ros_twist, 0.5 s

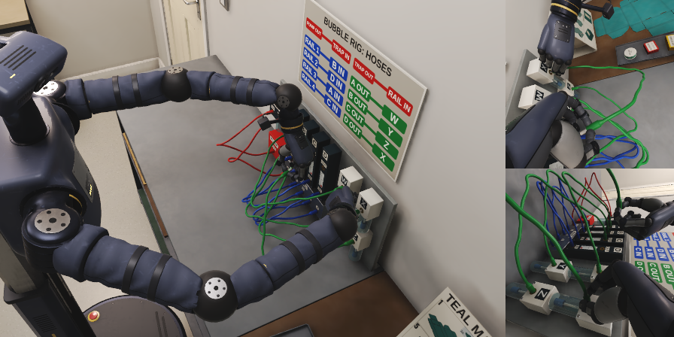R 755 -211 248, 72 9 -69, -13 99 0, 0, tips 17 37 124, 16 56 125, 7 45 63, -11 43 56, -22 42 51. L 633 -45 271, -25 16 -95, -44 86 26, 0, tips 18 -36 106, 19 -56 108, 7 -45 63, -11 -43 56, -22 -42 51. Base. Camera 273 -830 1157, 22 67 -71, 95 -31 0

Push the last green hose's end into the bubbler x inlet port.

right_twist: {linear: {x: 0.012, y: 0.001, z: -0.001}, angular: {x: 0.00, y: 0.00, z: 0.00}}
right_gripper: {position: 0.000}
right_thumb: {thumb_x: 0.000, thumb_y: 0.000, thumb_z: 0.000}
right_index: {index_x: 0.000, index_y: 0.000, index_z: 0.000}
right_middle: {middle_x: 0.000, middle_y: 0.000, middle_z: 0.000}
right_ring: {ring_x: 0.000, ring_y: 0.000, ring_z: 0.000}
right_little: {little_x: 0.000, little_y: 0.000, little_z: 0.000}
left_twist: {linear: {x: 0.000, y: 0.000, z: 0.000}, angular: {x: 0.00, y: 0.00, z: 0.00}}
left_gripper: {position: 0.000}
left_thumb: {thumb_x: 0.000, thumb_y: 0.000, thumb_z: 0.000}
left_index: {index_x: 0.000, index_y: 0.000, index_z: 0.000}
left_middle: {middle_x: 0.000, middle_y: 0.000, middle_z: 0.000}
left_ring: {ring_x: 0.000, ring_y: 0.000, ring_z: 0.000}
left_little: {little_x: 0.000, little_y: 0.000, little_z: 0.000}
cmd_vel: {linear: {x: 0.000, y: 0.000}, angular: {z: 0.000}}
